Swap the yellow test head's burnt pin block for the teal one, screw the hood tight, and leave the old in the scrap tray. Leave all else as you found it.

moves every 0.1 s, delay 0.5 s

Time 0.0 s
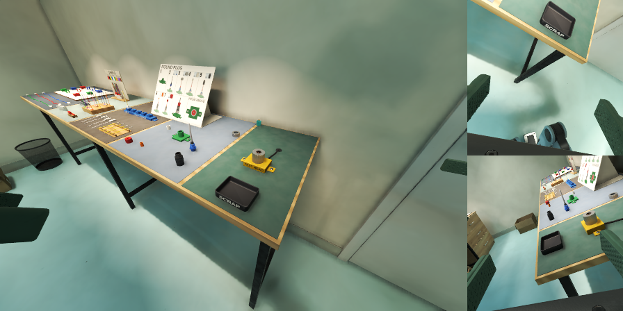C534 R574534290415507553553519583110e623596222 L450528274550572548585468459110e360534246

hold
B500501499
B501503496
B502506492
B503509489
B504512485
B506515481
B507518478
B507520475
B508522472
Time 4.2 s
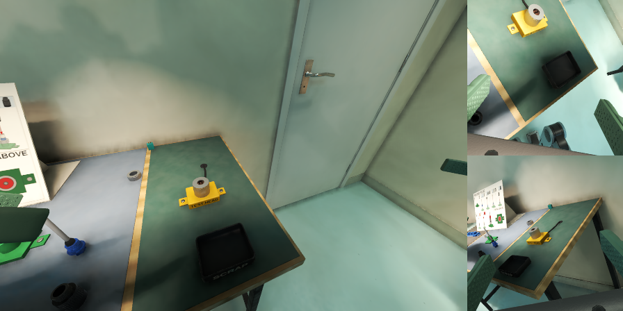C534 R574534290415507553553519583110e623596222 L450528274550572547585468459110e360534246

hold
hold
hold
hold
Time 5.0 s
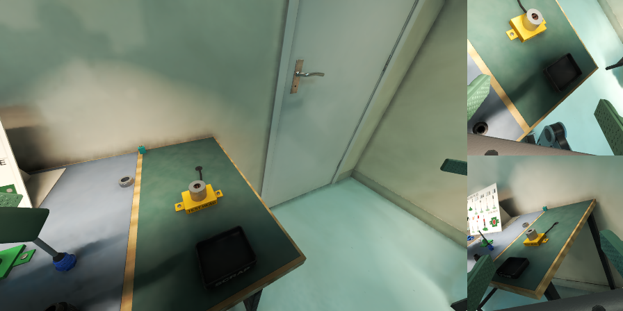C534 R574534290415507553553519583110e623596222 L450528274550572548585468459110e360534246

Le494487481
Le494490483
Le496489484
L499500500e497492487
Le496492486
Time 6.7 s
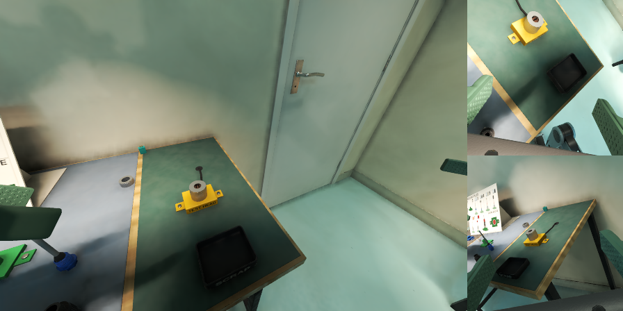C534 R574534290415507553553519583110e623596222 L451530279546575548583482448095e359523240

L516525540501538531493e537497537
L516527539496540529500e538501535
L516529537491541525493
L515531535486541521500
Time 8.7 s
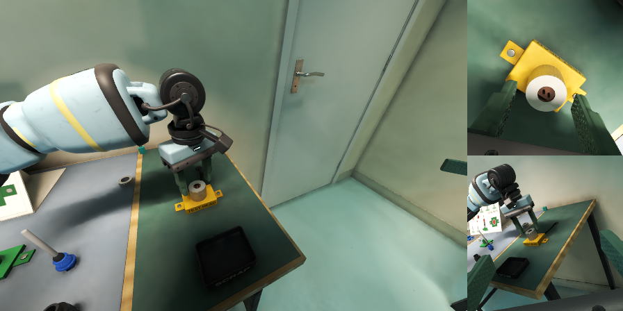C534 R574534290415507553553519583110e623596222 L475568321500600500431500427058e407527286

L500500500500500500460
L500500500500500500460
L500500500500500500460
L500500500500500500460
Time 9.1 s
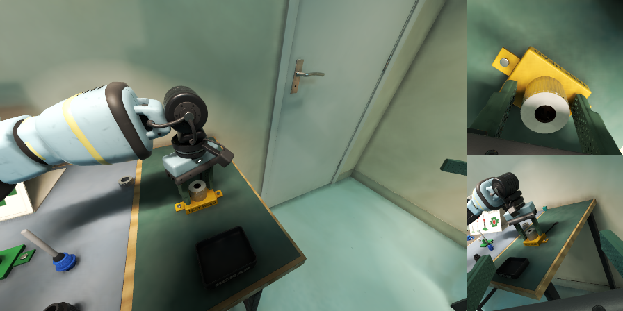C534 R574534290415507553553519583110e623596222 L475573321500600500431500427058e407529287

hold
L500500500500498500500
L500500500500494500500
L500500500500476500500
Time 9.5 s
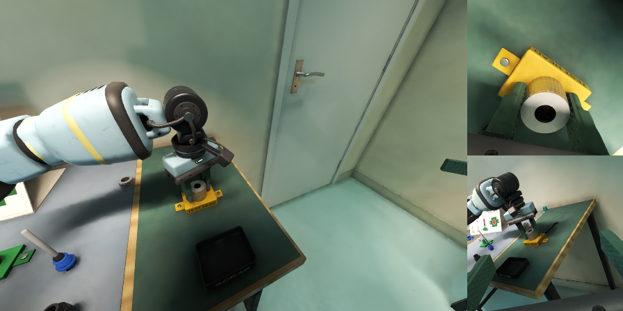C534 R574534290415507553553519583110e623596222 L475573321500600500431500427041e407529287

L500499500500457500500
L500499500500448501500e501492499
L500499500501447501500
L500498500501448501500
L500498500501448501500
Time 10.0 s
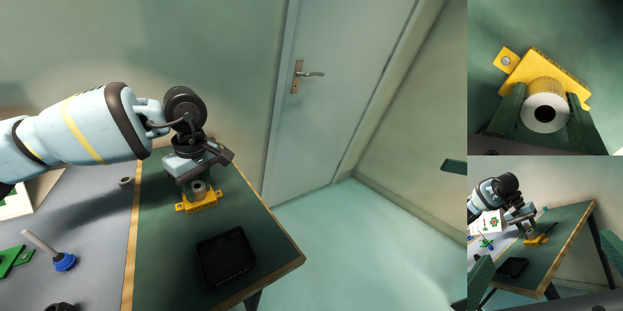C534 R574534290415507553553519583110e623596222 L475573321501600500443500418040e407529287

L500498500501448500500e501492499
L500498500501447500500
L500498500501447501500
L500498500501447501500
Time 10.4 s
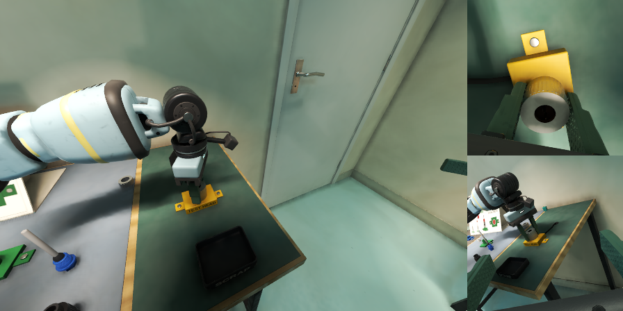C534 R574534290415507553553519583110e623596222 L476573320501600500527500404040e407526286

L500498500501448501500e501491499
L500498500501448501500
L500498500501447501500
L500498500501447501500e503489498
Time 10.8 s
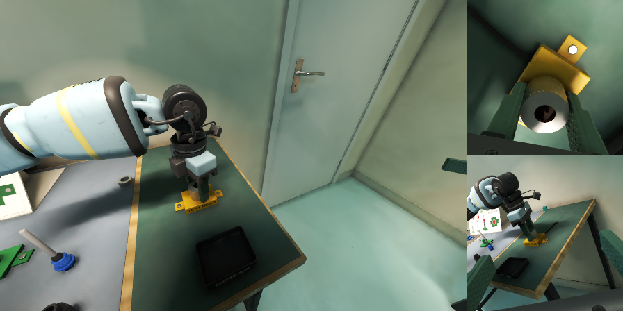C534 R574533290415507553553519583110e624595222 L476572320501600500588499452040e407524285

L500498500501447501500
L500498500501447502500
L500498500501448501500
L500497500500448501500
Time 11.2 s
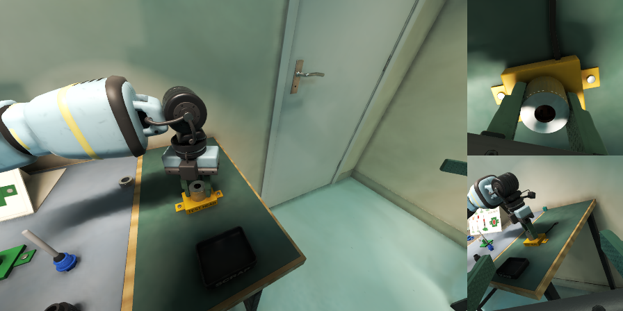C534 R574534290415507553553519583110e623596222 L476573321501600500598499518040e407522285

L500497500500448501500e504490498
L500497500500451501500
L500497501500469501500
L500497501500489500500
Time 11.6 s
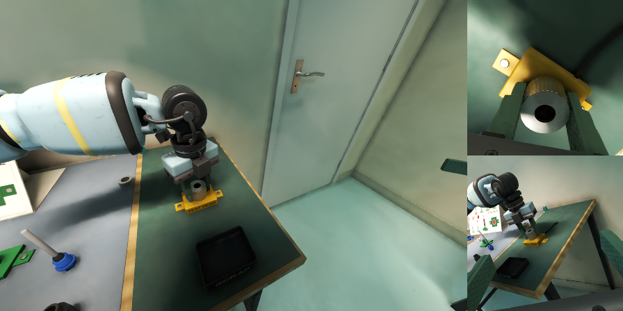C534 R574533290415507553553519583110e623596222 L476572320500600500556499583040e407518284

hold
hold
L500500500500500500500
hold
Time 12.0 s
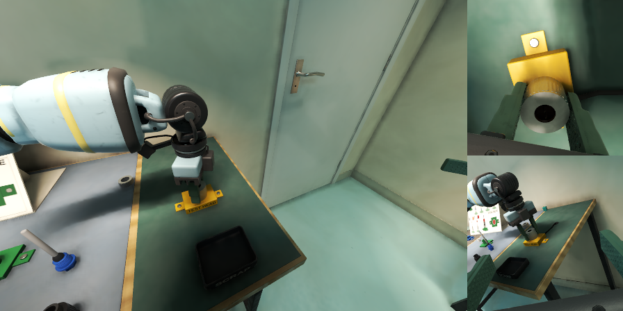C534 R574533290415507553553519583110e623596222 L475572320500600500493500600040e408515283

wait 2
L500499500500502500512
L500498501500506500500
L500498501500525500500
L500500500500545500500
L500501500499553500500
L500501499499555500500
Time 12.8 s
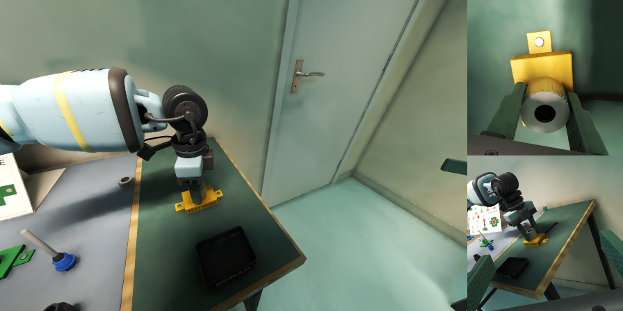C534 R574533290415507553553519583110e623596222 L475572320500600500493500600040e408515283

L500501500500556500500
L501501500500555500500e499505501
L501501500499555500500
L501500499499555500500
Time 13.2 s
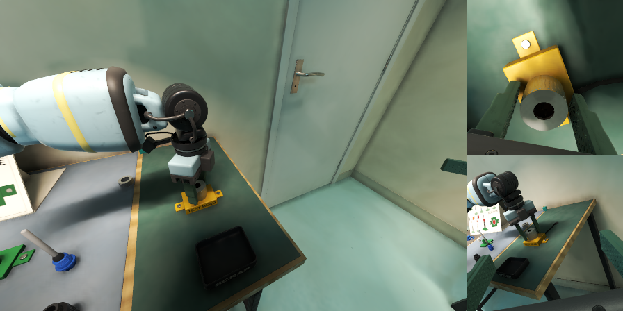C534 R574533290415507553553519583110e623596222 L475572321500600500547500588052e407517284

L500501500500555500500
L500500500500555500500
L500500500499555500500
L500500500499555500500e500504501
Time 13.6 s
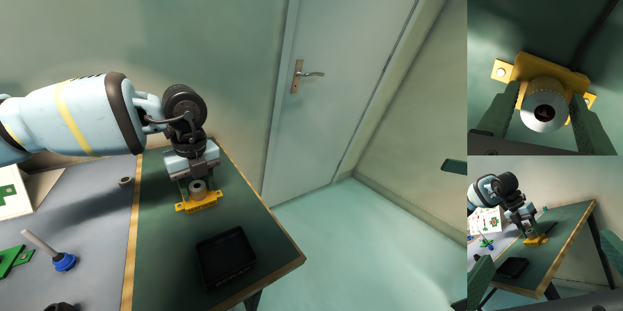C534 R574533290415507553553519583110e623596222 L476572321500600500594500535052e407521285

L500501500499555500500
L500500500499556499500
L500500500499555499500
L500500500500555500500
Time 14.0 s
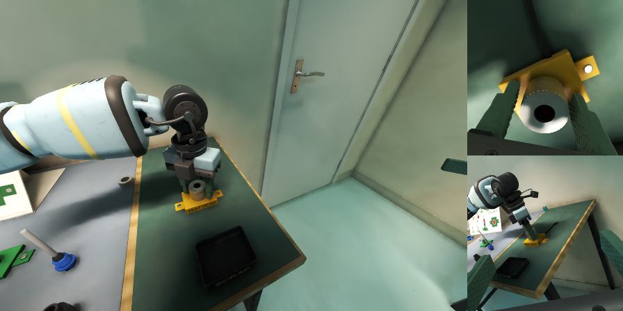C534 R574533290415507553553519583110e623596222 L476572321500600500589500454052e407524286

L500500499500555500500e501503501
L500500499499555500500
L500500500499555500500
L500501500499554500500
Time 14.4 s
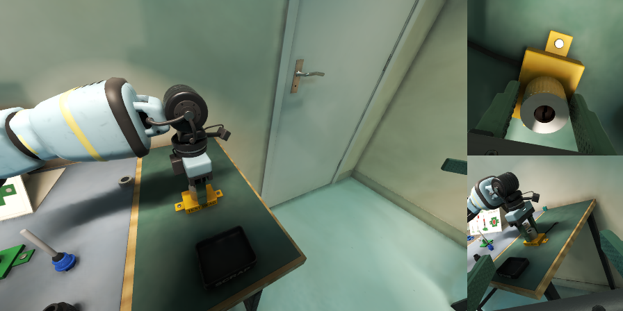C534 R574533290415507553553519583110e623596222 L476572321501600500525500403052e407527286

L500500500499555500500
L500500500499555499500e500500500
L500500500499556499500
L500500500500555500500
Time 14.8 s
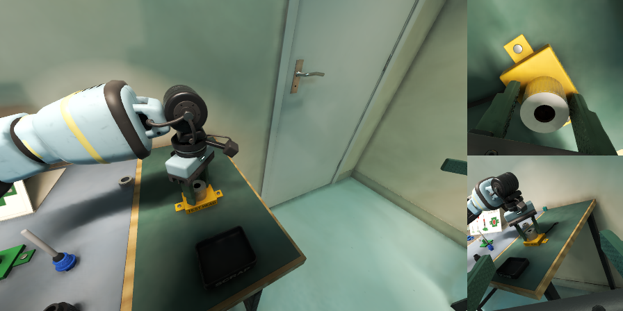C534 R574534290415507553553519583110e623596222 L475572320500600500446500416052e407529287

L500501500500555500500
L500500500499552500500
L500499500499532500500
L500500500500511500500
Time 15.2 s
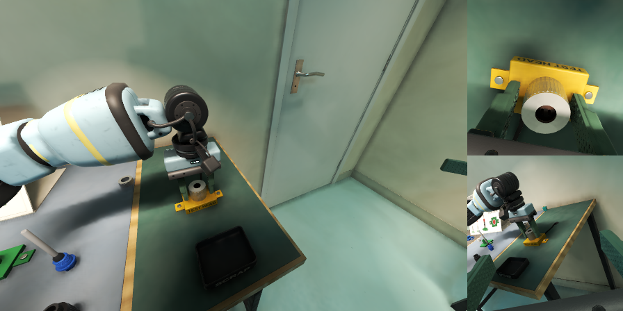C534 R574534290415507553553519583110e623596222 L475572320500600499402500483052e407530287

hold
hold
L500500500500499500460
L500500500500494500460
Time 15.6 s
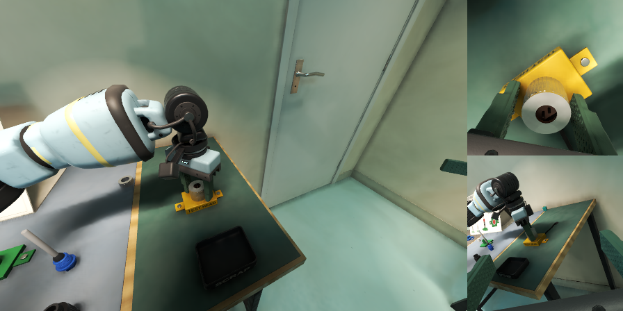C534 R574534290415507553553519583110e623596222 L476572321500600499419500558052e408532287

L500500500500475500460
L501499500501456500490
L501499500501447500490e500492499
L501499500501445501490
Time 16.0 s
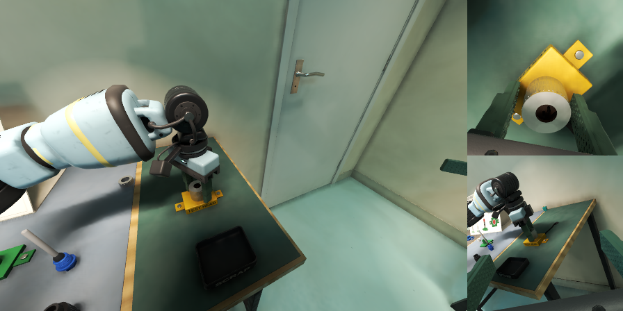C534 R574534290415507553553519583110e623596222 L475572321500600500419500559050e407532287

L501498500501444501500
L501498500501445501500
L501498500501445501500
L501498500501445501500
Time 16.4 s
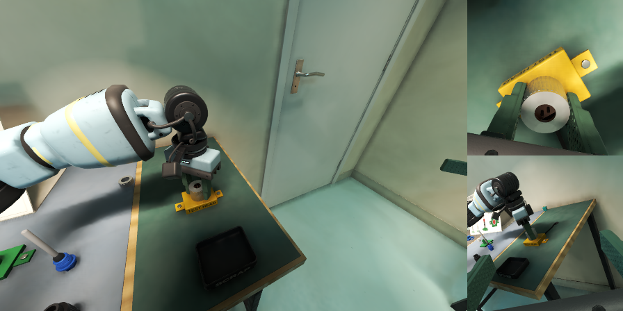C534 R574534290415507553553519583110e623596222 L475572321500600499400500508040e407531287

L501498500501445501500e501491499
L501498500500445501500
L501498500500445501500
L501498500500445501500
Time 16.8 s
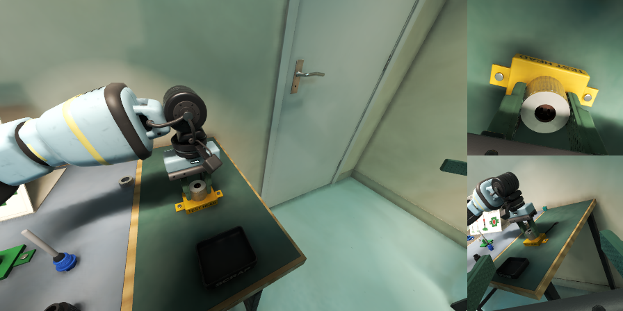C534 R574534290415507553553519583110e623596222 L475572321501600499420500439040e407530287

L501498500501444501500
L501498500501445501500e501490498
L501498500501445500500
L501498500501445500500
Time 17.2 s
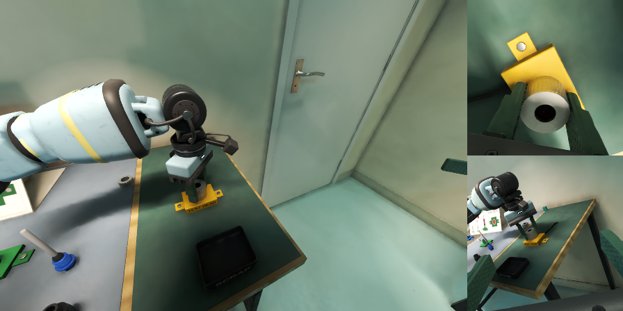C534 R574533290415507553553519583110e624596222 L475572320501600500491500400040e406527286

L500498500501445501500
L500498500501445501500e501490499
L500498501501445501500
L500498501501444501500
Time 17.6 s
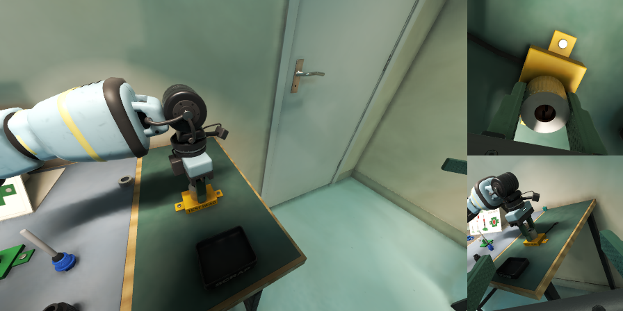C534 R574534291415507553553519583110e623596222 L476573321501600500575499434040e407525286

L500498501501444501500
L500497501501445501500e504488498
L500497501501445502500
L500497501501444502500
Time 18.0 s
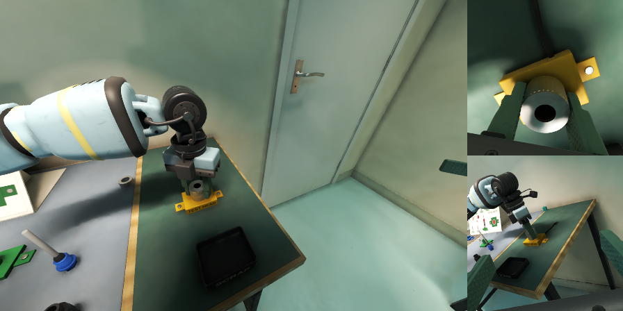C534 R574534291415507553553519583110e623596222 L476573321501600500600499500040e407522285

L500497501500444501500
L500497501500449501500
L500497501500468501500
L500497501500488500500
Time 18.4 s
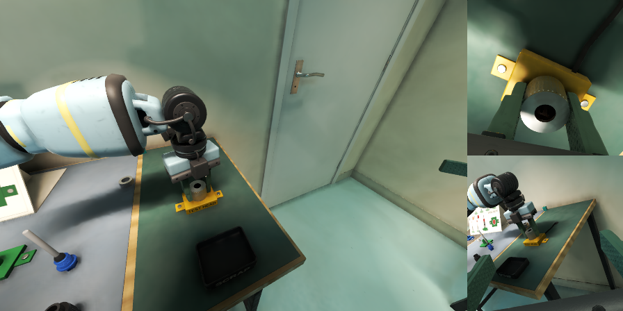C534 R574534290415507553553519583110e623596222 L476572320501600500568499574040e407518284

hold
hold
L500500500
hold
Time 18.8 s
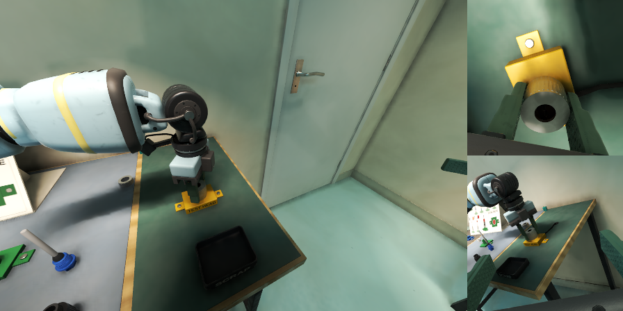C534 R574533290415507553553519583110e623596222 L476572320500600500495500600040e408515283

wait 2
L500499500500501500512
L500498501500506500500
L500498501500525500500
L500500500500544500500
L500501499499553500500
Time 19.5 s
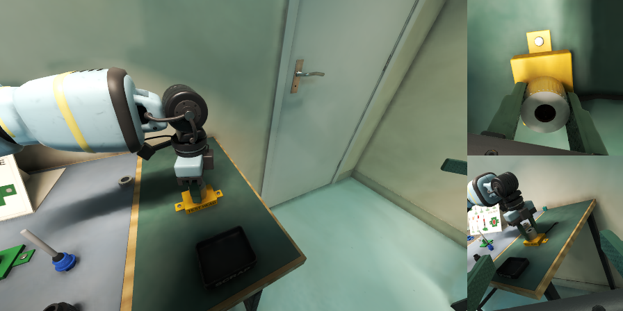C534 R574533290415507553553519583110e623596222 L476572320500600500493500600040e408515283

L500501500499555500500
L500501500500555500500
L500501500500555500500e499505501
L500501500499555500500
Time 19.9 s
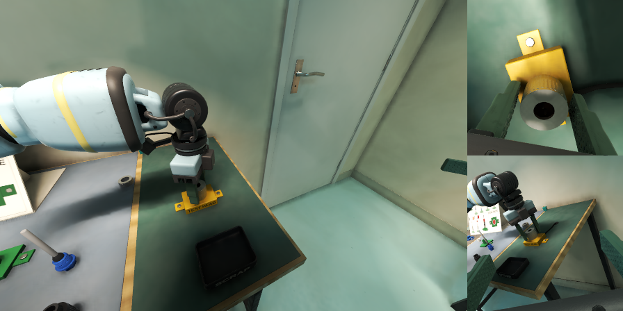C534 R574533290415507553553519583110e623596222 L476571320500600500538500592052e407517284

L501500500499555500500
L500500500500556500500
L500500500500555500500
L500500499499556500500
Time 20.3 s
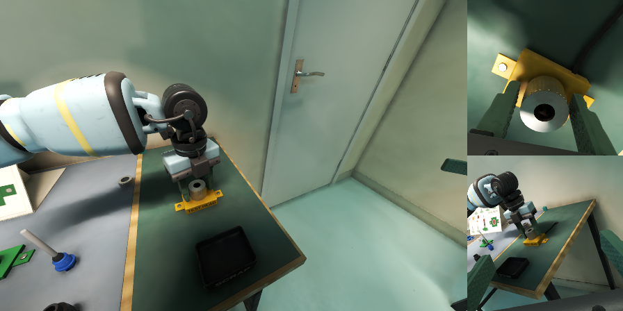C534 R574533290415507553553519583110e623596222 L475572321500600500590500544052e407521285

L500500500499556500500e500505501
L500500500499555499500
L500500500499555499500
L500501500500555500500
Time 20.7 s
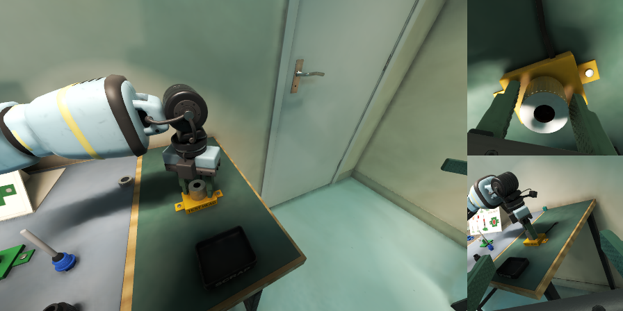C534 R574533290415507553553519583110e623596222 L476572321500600501593500463052e407524286

L501500500500555500500e501502501
L501500499499555500500
L500500500499555500500
L500500500499555500500
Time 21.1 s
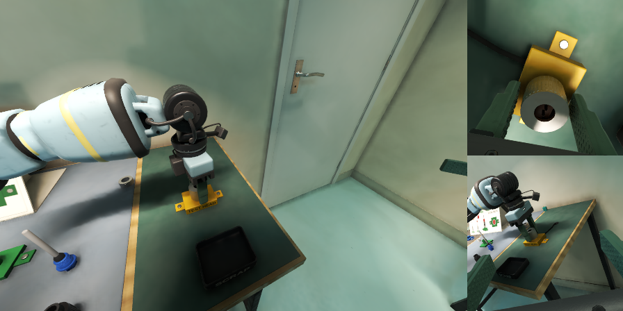C534 R574534291415507553553519583110e623596222 L475572321501600500535499406052e407527286

L500501500499555500500
L500500500499555499500
L500500500499555499500e500501500
L500500500500555500500
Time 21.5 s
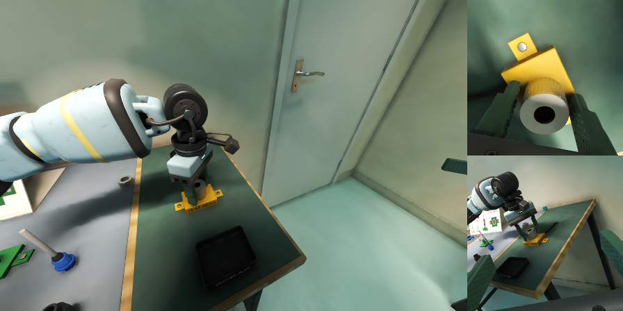C534 R574533290415507553553519583110e624595222 L476571320500600500455500411052e407528287

L500499500500554500500
L500500500499555500500
L500500500499552500500
L500501500500532500500
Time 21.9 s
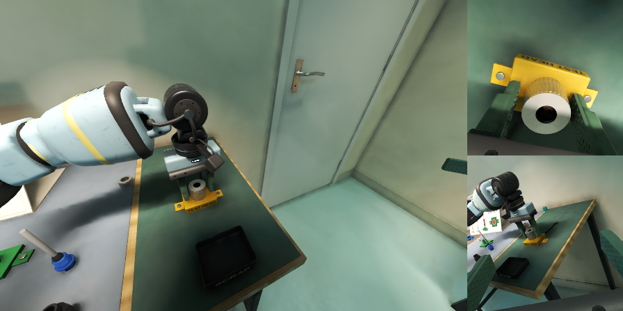C534 R574533290415507553553519583110e623596222 L476572321500600499401500483052e407531287

L500500500500512500500
hold
hold
L500500500500498500460
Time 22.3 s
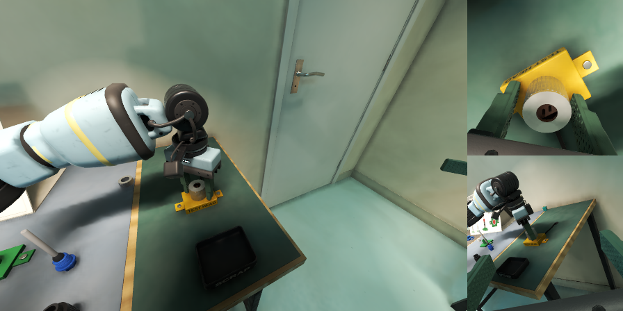C534 R574534290415507553553519583110e623596222 L476572320500600500414500551052e408532287

L500500500500494500460
L500500500500475500460
L501500499500456500460e499495499
L501499499501447500500
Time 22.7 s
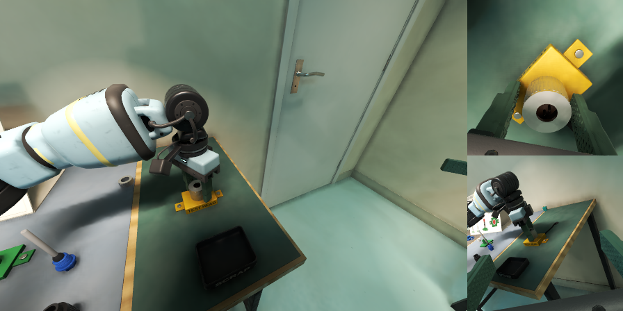C534 R574534290415507553553519583110e623596222 L476572321500600500420500560052e408533287

L501499499501444500500
L501499499501444501500
L501498499501445501500
L501498499501444501500e501491499
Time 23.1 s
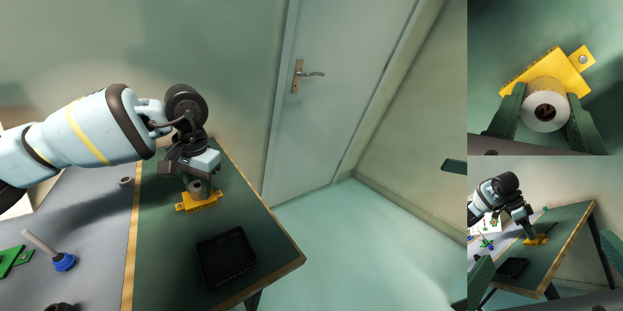C534 R574533290415507553553519583110e623596222 L475572321500600499402500519040e408532287

L501498499501444501500
L501498499501444501500
L501498499501444501500
L501498500501444501500
